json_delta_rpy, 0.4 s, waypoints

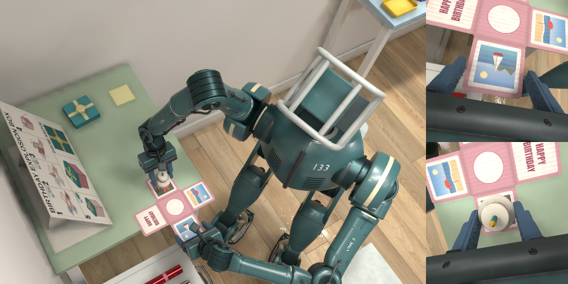R 299 -351 878, 16 29 -94, 89 -45 1, 48. L 378 -182 818, -32 -63 -71, -89 46 0, 88. Base. Camera 852 41 2285, -47 -20 -86, -53 84 9

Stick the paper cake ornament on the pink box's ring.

{"right": {"position": {"x": 15.9, "y": 33.6, "z": -7.9}, "rotation": {"roll": 0.2, "pitch": -0.1, "yaw": 0.0}, "grip": 0.38}, "left": {"position": {"x": -1.8, "y": -3.9, "z": -9.7}, "rotation": {"roll": -6.3, "pitch": 3.4, "yaw": 0.2}, "grip": 1.00}, "base": {"forward": 0.0, "left": -0.1, "turn_left": 0.0}}
